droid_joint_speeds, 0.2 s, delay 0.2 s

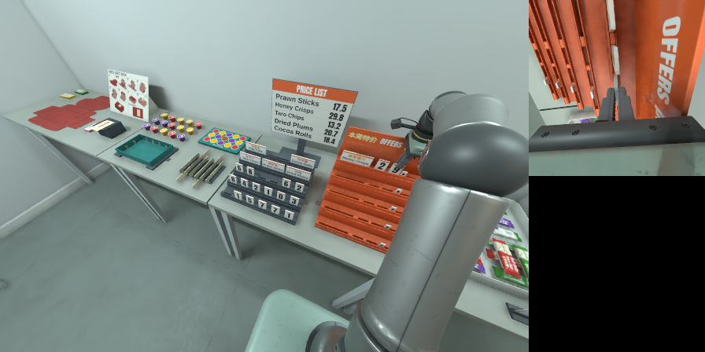R joints -6 32 -20 75 12 70 -105, 640 -71 244, 8 0 -100, 100 0 8, 5. Torso joints 532. Base. Camera 5 183 683, 62 29 -73, 42 -91 0

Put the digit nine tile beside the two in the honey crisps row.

[0.00, 0.00, 0.00, 0.00, 0.00, 0.00, 0.00, 0.80, 0.000, 0.000, 0.000, 0.00]
